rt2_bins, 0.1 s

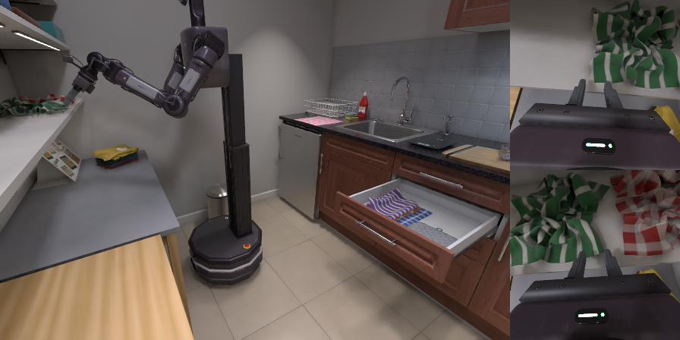R 691 -145 1237, 70 4 -71, 3 -100 -3, 35. L 668 73 1237, 70 0 -71, 3 -100 4, 35. Base. Camera 450 1373 1356, -41 -82 -39, -89 46 -2

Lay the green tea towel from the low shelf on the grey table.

0 131 128 129 128 128 128 175 131 128 129 128 128 128 175 128 128 128
